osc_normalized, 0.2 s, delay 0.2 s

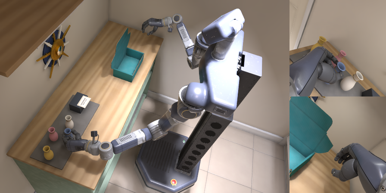R 473 -473 177, 41 9 -91, 89 18 42, 24, tips 15 27 124, 21 66 125, 4 66 126, -12 67 122, -28 69 109. L 602 395 95, 73 -61 -31, -64 -77 0, 8, tips 15 -30 124, 15 -64 125, 6 -44 73, -10 -40 65, -21 -39 59. Base. Camera 192 903 1234, 8 -62 -78, -94 -31 14

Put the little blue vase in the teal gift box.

[0.000, 0.000, 0.000, 0.000, 0.000, 0.000, 0.50, 0.000, 0.000, 0.000, 0.000, 0.000, 0.000, 0.000, 0.000, 0.000, 0.000, 0.000, 0.000, 0.000, 0.000, 0.000, -0.031, 0.025, 0.227, 0.064, -0.028, -0.052, 1.00, 0.001, -0.017, -0.009, 0.001, 0.014, -0.010, 0.000, -0.001, -0.008, 0.000, 0.000, -0.008, 0.000, -0.006, -0.014, 0.000, 0.000, 0.000]
